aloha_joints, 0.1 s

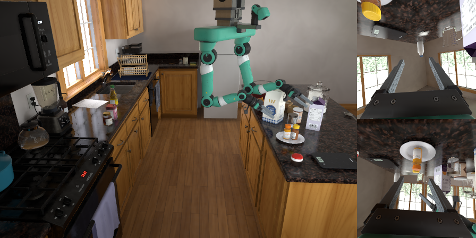R joints -29 -6 118 4 -54 -4, 374 24 175, 71 46 -53, -54 84 0, 68. L joints 6 11 105 13 -51 -12, 534 212 235, 91 -8 -41, 9 100 0, 68. Torso joints 553. Base. Camera 1124 -1606 867, -65 65 -39, 71 70 -2
[0.103, 0.186, 1.839, 0.224, -0.898, -0.218, 0.85, -0.511, -0.113, 2.057, 0.061, -0.935, -0.065, 0.84, 0.553, 0.000, 0.000, 0.000]

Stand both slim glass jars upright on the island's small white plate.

done
